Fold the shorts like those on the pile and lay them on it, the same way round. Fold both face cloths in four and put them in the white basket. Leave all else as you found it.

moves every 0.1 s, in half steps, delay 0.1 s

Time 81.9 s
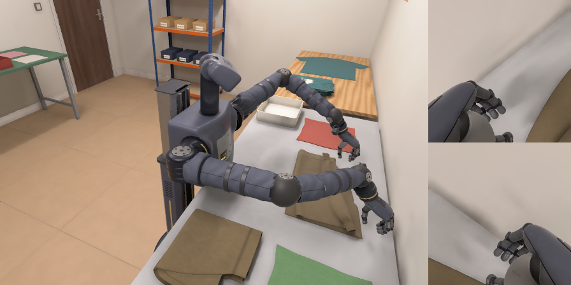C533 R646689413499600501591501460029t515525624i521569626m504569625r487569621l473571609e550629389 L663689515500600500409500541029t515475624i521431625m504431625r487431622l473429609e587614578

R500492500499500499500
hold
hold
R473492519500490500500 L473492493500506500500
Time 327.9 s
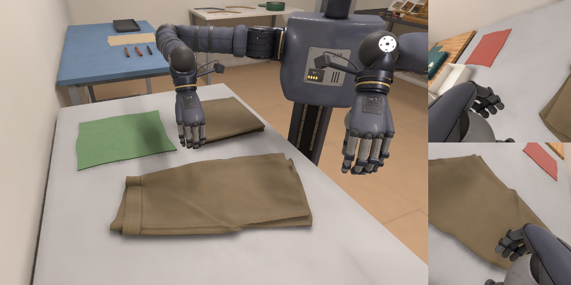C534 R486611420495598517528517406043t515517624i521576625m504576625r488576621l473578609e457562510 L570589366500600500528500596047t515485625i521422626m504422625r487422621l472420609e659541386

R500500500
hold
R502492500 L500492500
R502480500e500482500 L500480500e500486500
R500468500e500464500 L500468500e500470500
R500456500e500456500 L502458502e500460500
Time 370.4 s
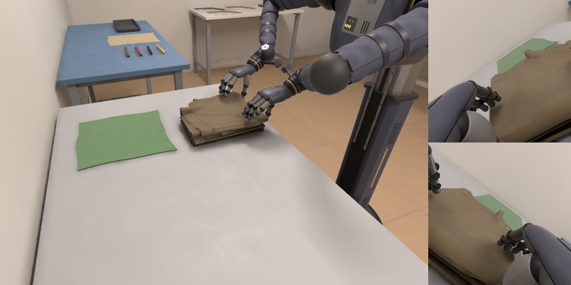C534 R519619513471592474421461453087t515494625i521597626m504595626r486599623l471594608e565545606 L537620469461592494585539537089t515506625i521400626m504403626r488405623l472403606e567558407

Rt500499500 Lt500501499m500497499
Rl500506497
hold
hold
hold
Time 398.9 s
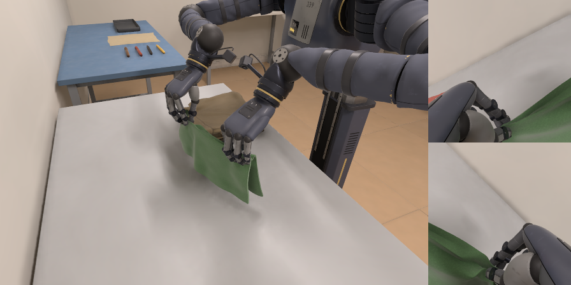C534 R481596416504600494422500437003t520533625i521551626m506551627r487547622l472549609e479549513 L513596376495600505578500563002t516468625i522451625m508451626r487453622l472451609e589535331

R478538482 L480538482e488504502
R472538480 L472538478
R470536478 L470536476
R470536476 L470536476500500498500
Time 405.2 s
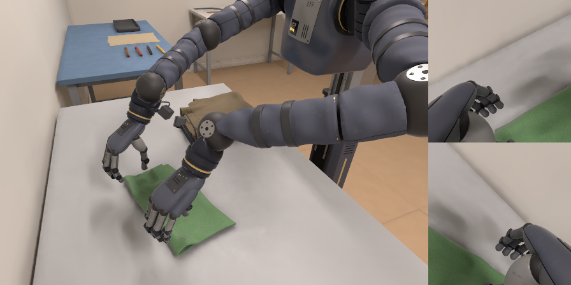C534 R447615388506600496422503437052t515514624i521580625m504580625r487580621l472582609e490551481 L479615349498600507578497563051t515486624i521420625m504420625r487420622l473418609e572539334

R522450518498500502500 L522448516498500504500
R526448520498500502500 L524446520498500502500
R528446522 L528448522
R530448524500500500500 L530448524
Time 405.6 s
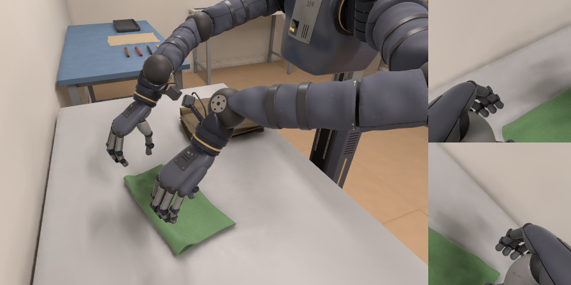C534 R452604392504600495422500437052t515514624i521580625m504580625r487580621l472582609e484547490 L484604352496600506578500563051t515486624i521420625m504420625r487420622l473418609e577536332

R532448526e479472536 L532448526500500500500e522476494
R536448531e479468538 L538448531
R542446533 L541446535
R547446537 L545446537
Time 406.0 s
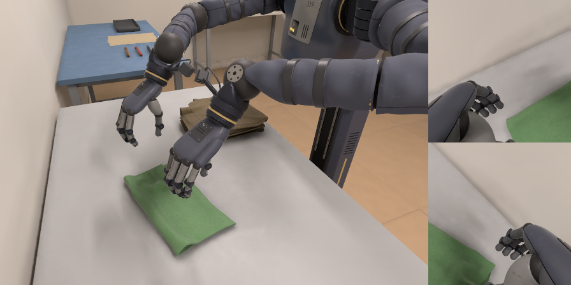C534 R459593398504600495422500437052t515514624i521580625m504580625r487580621l472582609e480542499 L491593358495600505577500563051t515486624i521420625m504420625r487420622l473418609e583532331

R545448537 L545450537
R528468524 L530470524
R510490508
L498500500
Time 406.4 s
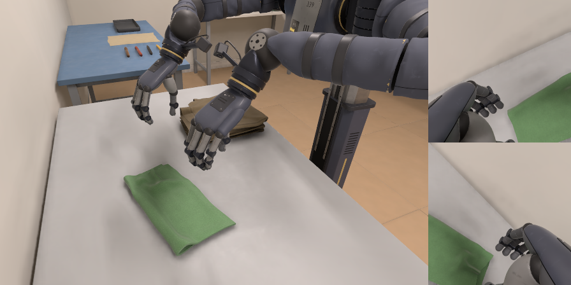C534 R467584405504600494422500437052t515514624i521580625m504580625r487580621l472582609e478539504 L499584365495600505577500563051t515486624i521420625m504420625r487420622l473418609e586530331

hold
hold
hold
R502498500
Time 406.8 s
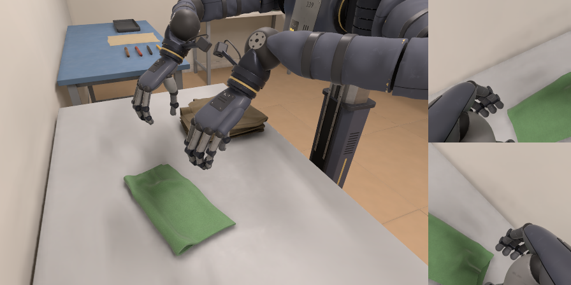C534 R467584404505600495422500437052t515514624i521580625m504580625r487580621l472582609e478539503 L498584364496600505578500563051t515486624i521420625m504420625r487420622l473418609e586530331

R502498500 L500500502
L500500502
hold
hold
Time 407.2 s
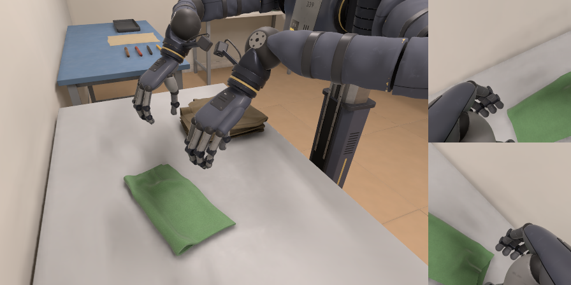C534 R467584404505600495422500437052t515514624i521580625m504580625r487580621l472582609e478539503 L499584365496600505578500563051t515486624i521420625m504420625r487420622l473418609e586530331

R493498540500504500500t500496500i500504500m500504500r500505500l500505500 L494506502498516500500t500504500i500496500m500496500r500496500l500496500
R489496578502510502500t500493500i500507500m500507500r500508500l501504501 L486516504498530500500t500507500i500493500m500493500r500493500
R487494596502512502500m500506500e489492586 L484520506498536500500
R487494596502512500500r500503500l500501500 L486518508498536500500
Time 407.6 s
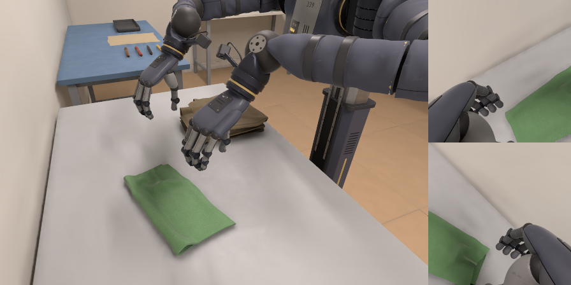C534 R465583415503600495419500441061t515509624i521585626m504585625r487586621l473587610e477538515 L497586365497600505586500551061t515491624i521415625m504415625r487415622l473414609e587531331

R487494596502512500500l499503499 L486518504496536500500
R489494592502510500500 L486520502496536500500
R489496592502510500500 L486520504498536500500
R487496594504512500500e513492584 L486518506498536500500
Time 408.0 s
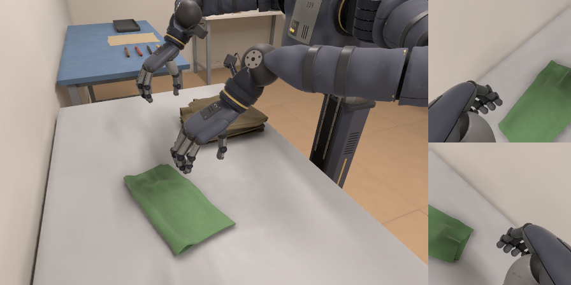C534 R462582435502600496415500448065t515507624i521587625m504587625r487587621l472589609e477538534 L494591366499600503597500526065t515493624i521414625m504413625r487413622l473414609e588531331

R487496594504512500500e517488582 L484518506498536500500
R487494594502512500500e523490580 L484520504498536500500
R487496592502510500500e527490580 L486520504498536500500
R487496592502510500500e531488576 L486518504498536500500
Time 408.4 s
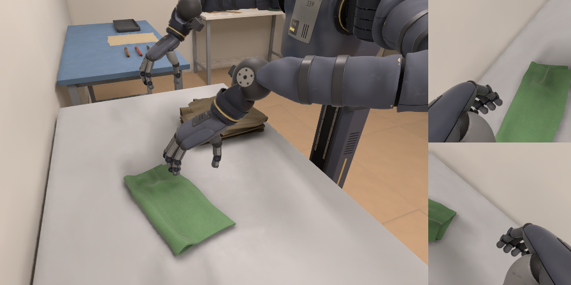C534 R460581456501600497410500456065t515507624i521587625m504587625r487587621l472590609e482536552 L490595367500600502600500498065t515493624i521414625m504413625r487413622l473414609e585532331

R489494594504512500500 L486520504496536500500
R489492594504512500500 L484520506496536500500e476496502
R487494592502512500500 L482528510498534500500
R487496592502510500500 L480536512500532502500
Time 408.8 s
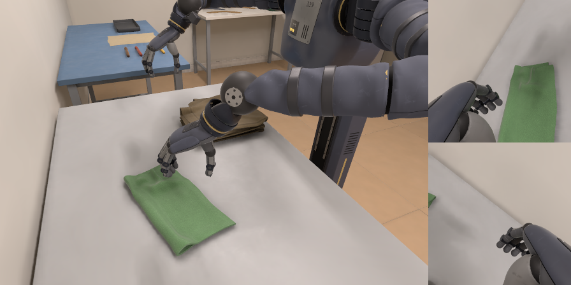C534 R457580476501600499407500464065t515507624i521587625m504587625r487587621l472590609e491534569 L487599368500600500596499472065t515493624i521414625m504413625r487413622l473414609e580532331

R487496594502510500500 L480542516502532502500
R489496586502510502500 L478540516500532502500
R493498554502508500500 L478540516500532500500
R498498518 L478542516500532500500
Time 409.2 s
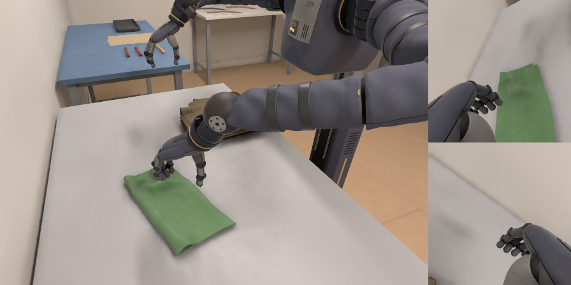C534 R454579495500600500404500471065t515507624i521587625m504587625r487587621l472590609e501532581 L482608372500600500586500450065t515493624i521414625m504413625r487413622l473414609e572536333

R498500500 L478544514500532500500
L478542512500532502500
L480540514500532502500
L482538514500530502500
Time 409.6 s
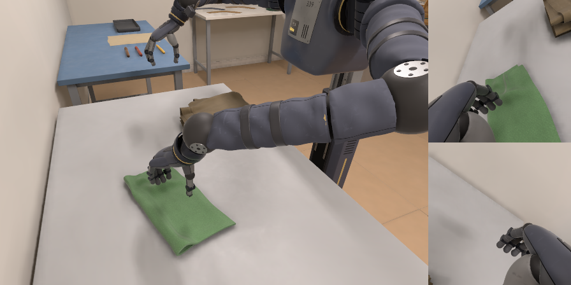C534 R454579495501600500404501472065t515507624i521587625m504587625r487587621l472590609e501532581 L477617375500600501572501430065t515493624i521414625m504413625r487413622l473414609e563543337

L488522510500520500500
hold
L500500500
hold
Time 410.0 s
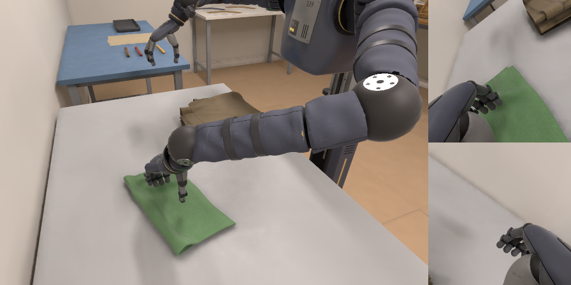C534 R454579496501600500404501472065t515507624i521587625m504587625r487587621l472590609e501532581 L475621376500600501563501422065t515493624i521414625m504413625r487413622l473414609e560546339

hold
hold
R498500500 L500500498
R498500500 L500502498
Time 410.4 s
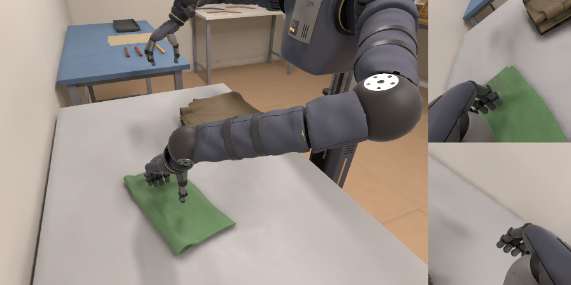C534 R454579496501600500404501472065t515507624i521587625m504587625r487587621l472590609e501532580 L475621376500600501563501422065t515493624i521414625m504413625r487413622l473414609e560546339

hold
L500500500
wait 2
L500508500
L500516500
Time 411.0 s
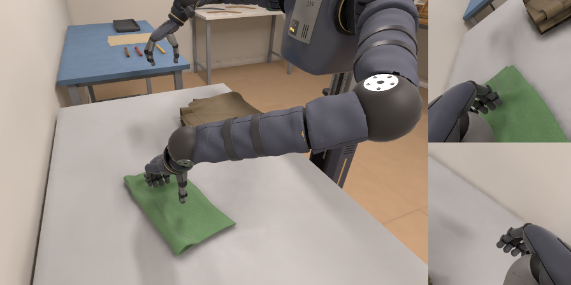C534 R454579496501600500404501472065t515507624i521587625m504587625r487587621l472590609e501532580 L475622376500600501563501422065t515493624i521414625m504413625r487413622l473414609e560546339

L500520500
L500518500498500500500
L500518502e494498502
L500518500e494498502
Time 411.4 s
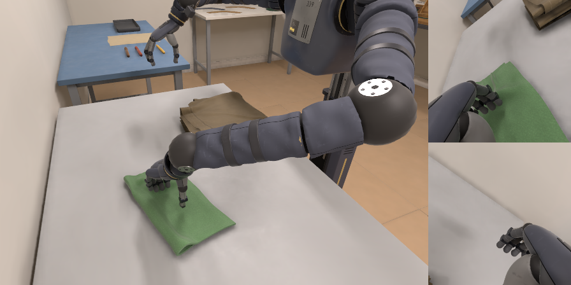C534 R454579496501600500404501472065t515507624i521587625m504587625r487587621l472590609e501532580 L475627376500600500563500422065t515493624i521414625m504413625r487413622l473414609e559548340

R500500500 L500512500e494508504
L502510500e496510504
L502510500
L500510500
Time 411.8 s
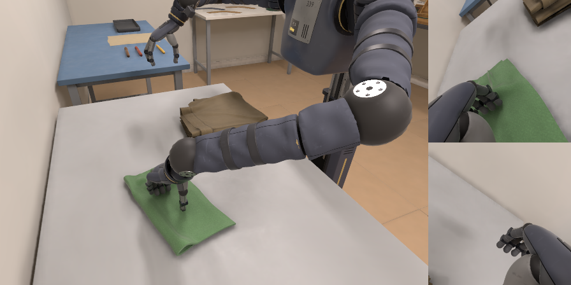C534 R454579496500600500404500472065t515507624i521587625m504587625r487587621l472590609e501532580 L475629376500600500563500422065t515493624i521414625m504413625r487413622l473414609e559549340

L500508500
L500508500
Lm500500501
L500506500
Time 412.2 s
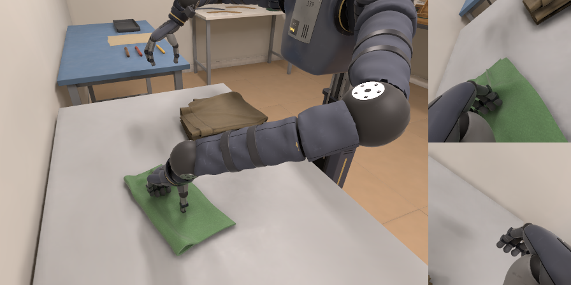C534 R454579496500600500404500472065t515507624i521587625m504587625r487587621l472590609e501532580 L475630376499600500563500422065t515494624i521414626m504414625r487413622l473414609e558550340

Li500499501m500499501
hold
Lt500495500i500505500m500504500r500504500l500504500
Lt500494500i500503500m500505500r500505500l500505500
Li500503500m500505500r500505500l500505500
Lt500494500i500505500m500505500r500505500l500505500
Li500504500m500505500r500505500l500505500
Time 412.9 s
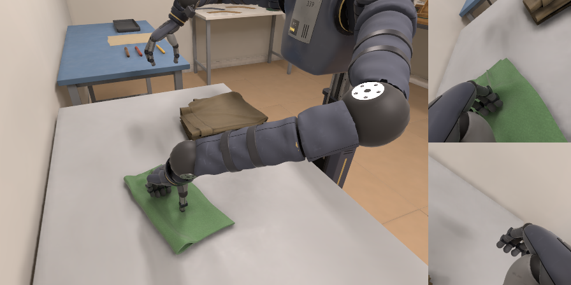C534 R454579496500600500404500472065t515507624i521587625m504587625r487587621l472590609e501532580 L475630376499600500563501422058t515490624i521417626m504417625r487418622l473419609e558550340

Lt500495500i500505500m500505500r500505500l500505500
Lt500495500i500505500m500505500r500505500l500505500
Lt500495500i500505500m500505500r500505500l500505500
Lt500495500i500505500m500505500r500505500l500505500
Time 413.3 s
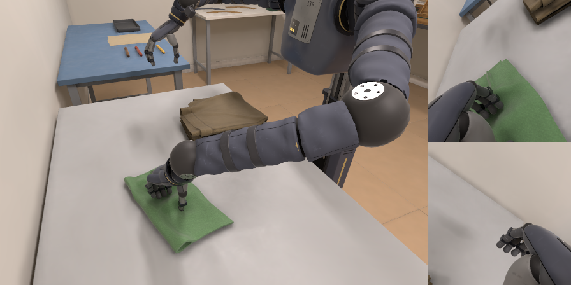C534 R454579496500600500404500472065t515507624i521587625m504587625r487587621l472590609e501532580 L475630376499600500563501422049t515486624i521421626m504423625r487424622l473426609e558550340

Lt500495500i500506500m500505500r500505500l500505500
Lt500495500i500506500m500505500r500505500l500505500
Lt500495500i500506500m500505500r500505500l500505500
Lt500495500i500506500m500505500r500505500l500505500
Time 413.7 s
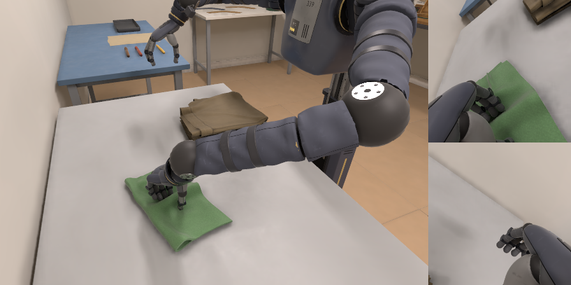C534 R454579496500600500404500472065t515507624i521587625m504587625r487587621l472590609e501532580 L475630376499600500563501422040t515482624i521427626m504428625r487430622l473432609e558550340

Lt500495500i500506500m500505500r500505500l500505500
Lt500494500i500507500m500505500r500505500l500505500
Lt500494500i500507500m500505500r500505500l500505500
Lt501494500i500507499m500505500r500505500l500505500
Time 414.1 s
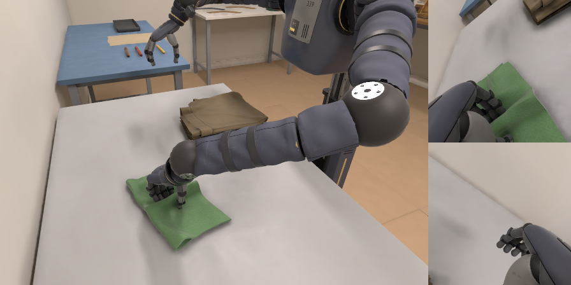C534 R454579496500600500404500472065t515507624i521587625m504587625r487587621l472590609e501532580 L475630376499600500563501422029t514478625i521434626m504434625r487437622l473439609e558550340

Lt501494500i500508499m500505500r500505500l500505500
Lt501493499i500507499m500505500r500505500l500505500
Lt500493500m500505500r500505500l500505500
Lt500493500i500506500m500504500r500506500l500505500
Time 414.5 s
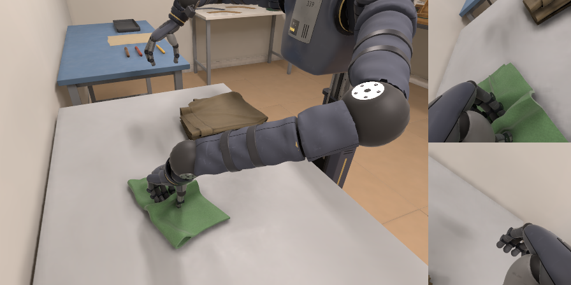C534 R454579496500600500404500472065t515507624i521587625m504587625r487587621l472590609e501532580 L475630376499600500563500422017t515473625i521441626m504440625r487443622l472445609e558550340

Lt500493500m500505500r500506500l500505500
Lt500498499i500507500m500505500r500506500
Li500508499m500505500r500506499
Li500509498m500506500
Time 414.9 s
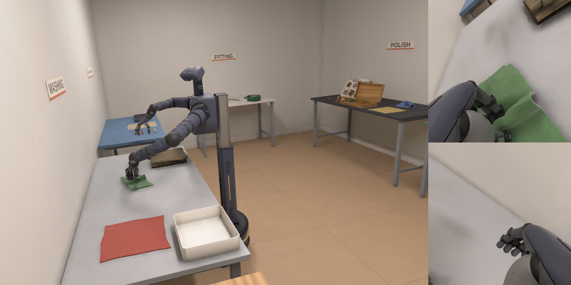C516 R346650860500600500401500484065t515507624i521587625m504587625r487587621l472590609e404603938 L351700739499600500552500415013t515472625i521444627m504444626r487449622l472450609e429620693

Li500506498m500506499
Li500503499m500506499
Lt501488498i500506498m500502499
Lt502476493i499511495m501505497
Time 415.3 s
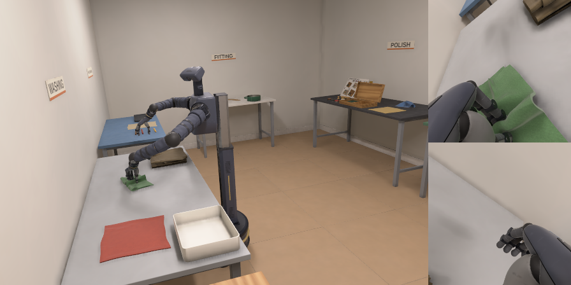C516 R346650860500600500401500484065t515507624i521587625m504587625r487587621l472590609e404603938 L351700739499600500552500415010t515475625i521450626m504449626r487452622l472451609e429620693

Lt504465488i498517493m501507496
Lt504463486i497519491m501509495
Lt504465486
Lt504464485i497520490m500510495
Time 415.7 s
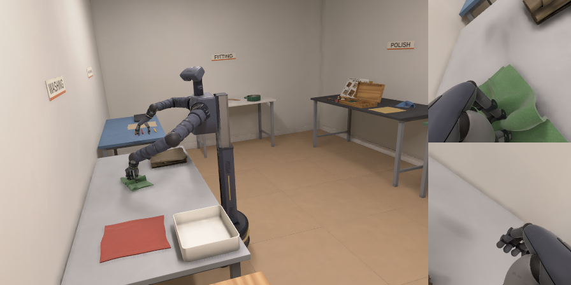C516 R346650860500600500401500484065t515507624i521587625m504587625r487587621l472590609e404603938 L351700739499600500553500415006t515471625i522450626m505449625r487452622l472451609e429620693

L502506500500500498500
Li496520490
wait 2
Lm503509496
hold
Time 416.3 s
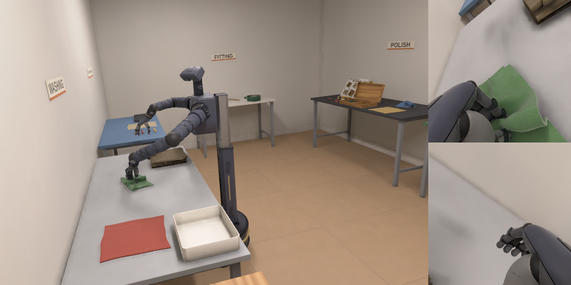C516 R346650860500600500401500484065t515507624i521587625m504587625r487587621l472590609e404603938 L351700739500600500553500415005t515470625i522449626m502450625r487452621l472451609e429620693

hold
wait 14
L502504500
L502500500
L502496500
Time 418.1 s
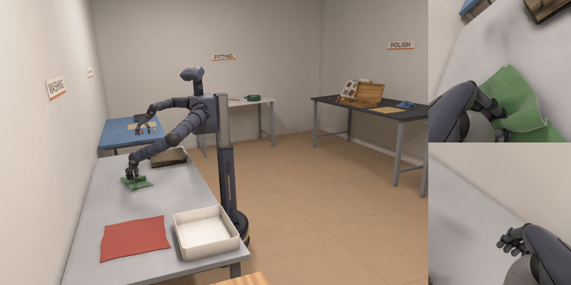C516 R346650860500600500401500484065t515507624i521587625m504587625r487587621l472590609e404603938 L351700739500600500553500415005t515470625i523449626m503450626r487452621l472451609e429620693

L502494500
L502492500
L500488500m502510495
L500480500
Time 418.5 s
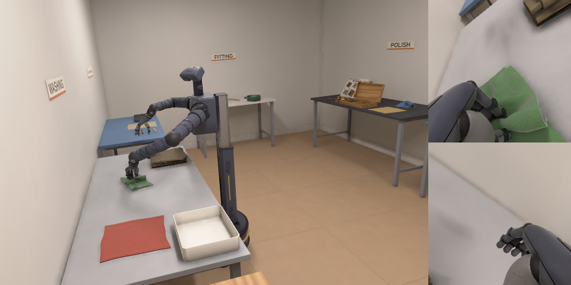C516 R346650860501600500401501484065t515507624i521587625m504587625r487587621l472590609e404603938 L352698739500600500553500415005t515470625i523449626m504450626r487452621l472451609e430619692

L500472500
L500468500
L500468500
L500470500
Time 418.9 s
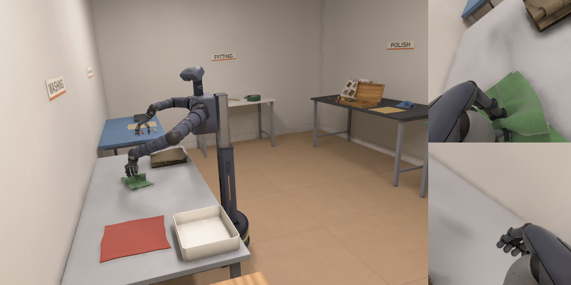C516 R346650860501600500401501484065t515507624i521587625m504587625r487587621l472590609e404603938 L352692739500600500553500415005t516470625i523449626m507450626r487452621l472451609e431616691

L500468500
L500468500
L500470500e503478494
L500468500
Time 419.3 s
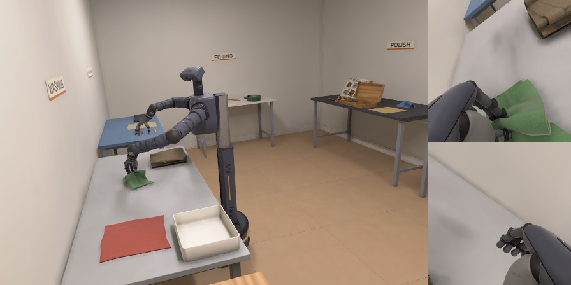C516 R346650860501600500401501484065t515507624i521587625m504587625r487587621l472590609e404603938 L352685739500600500553500415005t516470625i523449626m507450626r487452621l472451609e431613689

L500468500
L502468500
L504466502
L504464502
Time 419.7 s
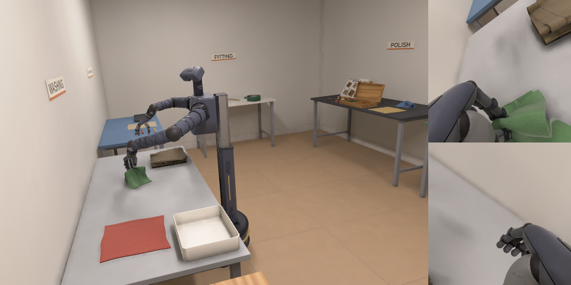C516 R346650860501600500401501484065t515507624i521587625m504587625r487587621l472590609e404603938 L352678739500600500553500415005t516470625i523449626m507450626r487452621l472451609e433610688

L504464502
L504464502
L504466502
L504466502
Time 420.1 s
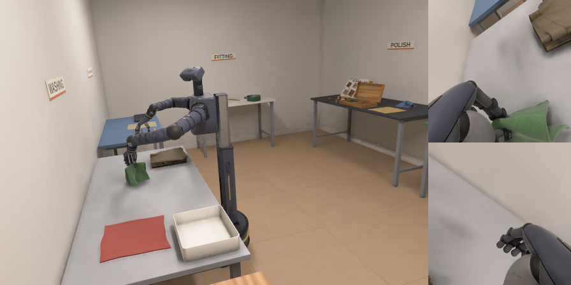C516 R346650860501600500401501484065t515507624i521587625m504587625r487587621l472590609e404603938 L353671739500600500553500415005t516470625i523449626m507450626r487452621l472451609e434607687

L504466500
L502466502
L502466502
L504464502e506478495
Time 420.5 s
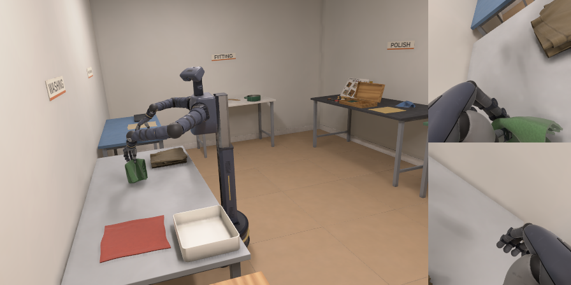C516 R346650860501600500401501484065t515507624i521587625m504587625r487587621l472590609e404603938 L353663739500600500552500415005t516470625i523449626m507450626r487452621l472451609e435604686

Re500494500 L504468502e506482495
L502480500
L502494500
hold
